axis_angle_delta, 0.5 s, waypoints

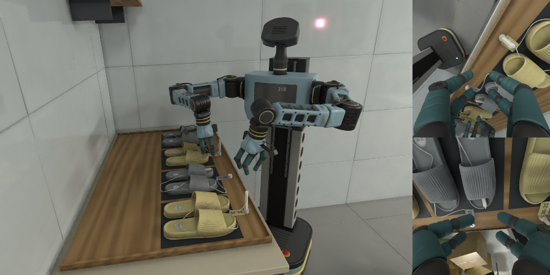R 430 -176 111, -5 12 -99, -85 -53 -2, 32, tips 19 -17 109, 19 32 116, -19 32 117, -19 -32 117. L 530 43 145, -10 -24 -97, 93 -36 0, 26, tips 19 21 131, 19 -21 131, -19 -21 131, -19 21 131. Base. Camera 1342 364 599, -80 -48 -37, -51 86 -3

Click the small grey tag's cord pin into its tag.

right position: -1.7 1.6 -2.9; rotation: -0.64 -0.31 0.70 10.6; gripper: 1.6; thumb: 0.0 0.2 -0.1; index: 0.0 -1.5 -0.9; middle: 0.0 -1.4 -0.9; ring: 0.0 1.5 -0.9
left position: 0.0 0.0 0.0; gripper: 2.6; thumb: 0.0 0.0 0.0; index: 0.0 0.0 0.0; middle: 0.0 0.0 0.0; ring: 0.0 0.0 0.0
base: 0.0 0.0 0.0
